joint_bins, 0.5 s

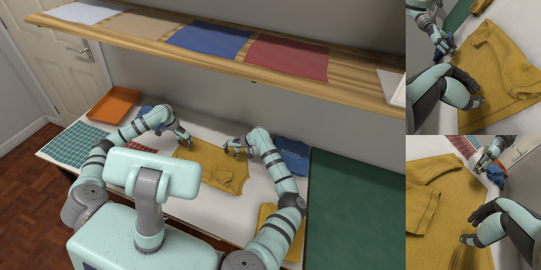R joints 81 42 -47 73 118 -86 -15, 624 -77 853, 0 0 -100, 18 98 0, 26, tips 12 20 105, 18 59 105, 3 59 105. L joints 67 50 -32 88 119 -95 -10, 579 151 854, 0 0 -100, -18 98 0, 13, tips 13 -26 104, 17 -52 106, 4 -52 105. Torso joints 142. Base. Camera -2 -145 1641, 64 22 -74, 38 -92 5

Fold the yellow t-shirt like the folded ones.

132 127 124 121 104 147 154 88 128 128 128 128 128 128 128 128 128 125 129 130 134 89 150 173 90 128 133 128 128 123 128 128 124 128 128 128 128 128
